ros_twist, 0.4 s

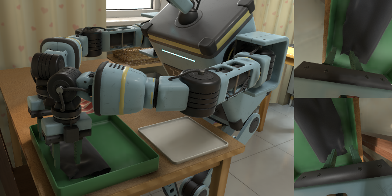R 660 -20 49, 5 1 -100, 99 -12 5, 41. L 674 125 49, 5 1 -100, -99 13 -5, 41. Base. Camera 919 730 506, -58 -71 -40, -78 62 5

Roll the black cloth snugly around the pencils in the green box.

right_twist: {linear: {x: -0.048, y: 0.007, z: 0.018}, angular: {x: -0.01, y: 0.05, z: 0.00}}
right_gripper: {position: 0.048}
left_twist: {linear: {x: -0.046, y: 0.006, z: 0.019}, angular: {x: 0.00, y: 0.06, z: 0.01}}
left_gripper: {position: 0.046}
cmd_vel: {linear: {x: 0.000, y: 0.000}, angular: {z: 0.000}}
